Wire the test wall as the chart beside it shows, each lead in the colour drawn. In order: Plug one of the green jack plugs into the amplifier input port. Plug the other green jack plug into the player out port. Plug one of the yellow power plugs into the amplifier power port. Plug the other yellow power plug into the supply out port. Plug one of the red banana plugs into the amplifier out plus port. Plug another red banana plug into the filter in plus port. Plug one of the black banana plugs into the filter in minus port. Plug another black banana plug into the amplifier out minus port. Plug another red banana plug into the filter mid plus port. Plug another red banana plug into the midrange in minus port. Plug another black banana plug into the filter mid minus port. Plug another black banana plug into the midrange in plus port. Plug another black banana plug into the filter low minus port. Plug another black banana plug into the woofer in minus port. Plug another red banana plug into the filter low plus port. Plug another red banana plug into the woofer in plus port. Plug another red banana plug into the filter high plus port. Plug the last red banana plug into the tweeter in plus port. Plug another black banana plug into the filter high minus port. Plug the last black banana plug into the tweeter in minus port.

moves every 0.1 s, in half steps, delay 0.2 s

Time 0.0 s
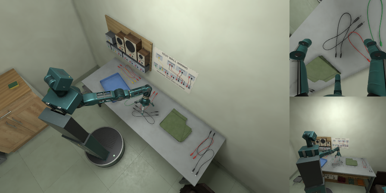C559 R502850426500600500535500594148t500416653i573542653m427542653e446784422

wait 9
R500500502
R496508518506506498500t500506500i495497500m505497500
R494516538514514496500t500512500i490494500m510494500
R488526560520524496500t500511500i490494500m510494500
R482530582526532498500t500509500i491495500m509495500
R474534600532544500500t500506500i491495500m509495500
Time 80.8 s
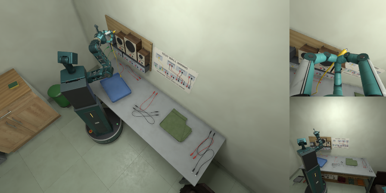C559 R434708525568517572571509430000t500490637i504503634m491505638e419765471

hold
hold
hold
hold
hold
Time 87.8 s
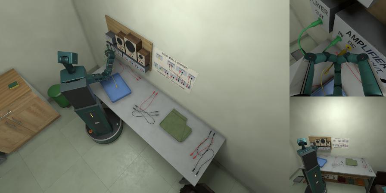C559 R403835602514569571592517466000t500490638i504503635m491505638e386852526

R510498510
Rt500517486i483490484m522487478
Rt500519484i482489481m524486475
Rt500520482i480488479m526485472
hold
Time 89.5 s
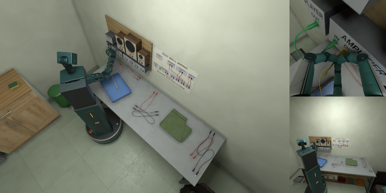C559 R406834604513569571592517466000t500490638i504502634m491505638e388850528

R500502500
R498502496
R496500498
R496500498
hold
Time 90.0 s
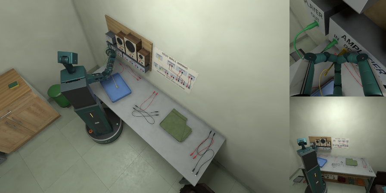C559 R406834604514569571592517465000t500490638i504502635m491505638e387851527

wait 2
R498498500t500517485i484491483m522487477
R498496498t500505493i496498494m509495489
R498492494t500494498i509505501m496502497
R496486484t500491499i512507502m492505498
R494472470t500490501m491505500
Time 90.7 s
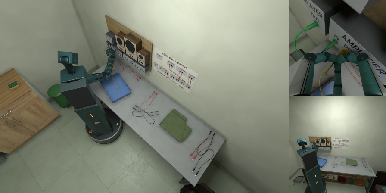C559 R406834604514569571592517465000t500490637i505503634m491505638e387850527

R494454452500502500500t500495501
R498444436498508500500m498501501
R518450428494530504500
R540466428494554508500
R552492432496566510500
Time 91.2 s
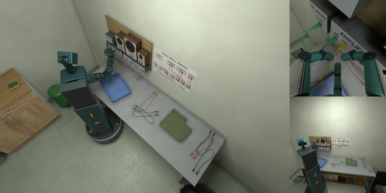C559 R405825595516569571591517463022t500480637i516509636m483510636e391848526

R554514434498568512500
R554542428498570510500
R550560420498570508500
R542570418496570506500
R532568422492568504500
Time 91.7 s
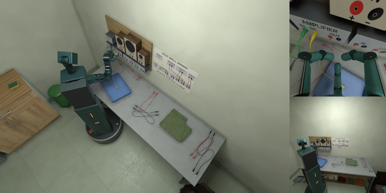C559 R418825575544574551556522420022t500481637i516510636m483510637e392851522

R520564432488566502500
R508560440488564502500
R492568444486560502500
R478578442482556502500
R464590442476546500500
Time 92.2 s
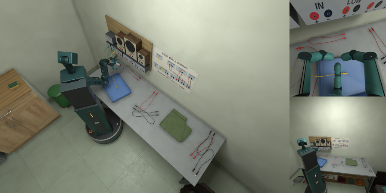C559 R426843555561578513498518402022t500481637i516510636m483510637e379865517

R454600444474534498500
R446604446472524498500
R446602450472518500500
R450594478478522514500
R456582508486528528500
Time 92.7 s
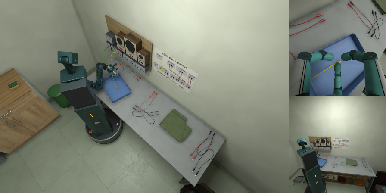C559 R417867538558577475461500408022t500481637i516510636m483510637e359878506

R470560522492532538500
R486542516496530540500
R498536498498520526500
R504536482500508512500
R504524484
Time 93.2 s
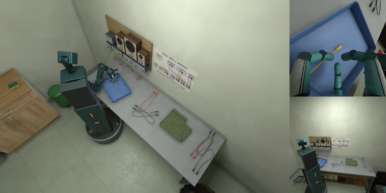C559 R406886537530583453443476421022t500481637i516510636m483510637e357878506

R502508494502498500500
hold
hold
R504512494
R508524486
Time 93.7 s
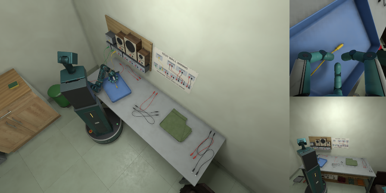C559 R407891535524585453442473423022t500481637i516510636m483510637e357879504

R510532482
R510534482
R510534482
R508530484
R506524486
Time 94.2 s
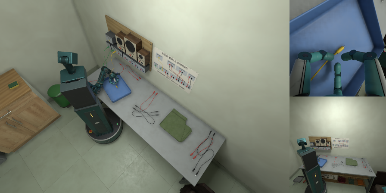C559 R409898531524585453442473423022t500481637i516510636m483510637e356881499

R504520488
R504514492
R502508496
hold
hold
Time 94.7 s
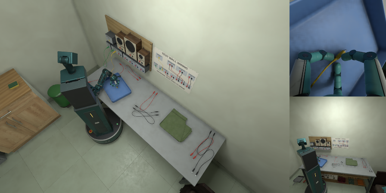C559 R411904528524585453442473423022t500481637i516510636m483510637e354882494

R500500500
hold
Rt500504500i498499500m503498500
Rt500506500i496497500m505497500
R500502500
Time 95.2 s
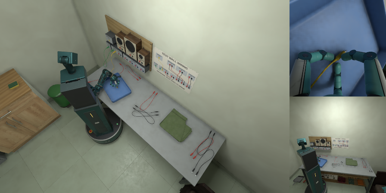C559 R411904528524585453442474423022t500481637i516510636m483510637e354883494

R500504500t500504500i496497500m505497500
Rt500504500i496497500m505497500
R500504500t500504500i496497500m505497500
Rt500499500i500500499m502499500
Rt500503497i495497496m505497495
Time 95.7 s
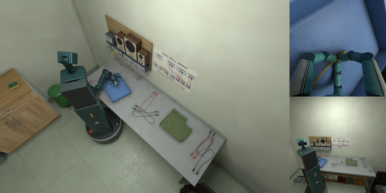C559 R411904528524585453442474423009t500488637i512507637m490506637e354883494

hold
Ri496498498
Ri498499500
Rm505497496
Rt500504497m506496495
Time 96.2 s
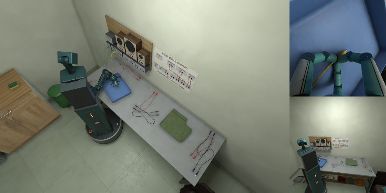C559 R411905528524585453442473423005t500488636i509505634m491505637e354883494

R502500500
R502484500t500505496i498499500m507495494
R502460500t500506496i497498500m508494493
R502434502500498496500t500506496i496498499m509494493
R502414506502498490500t500507496i493496496
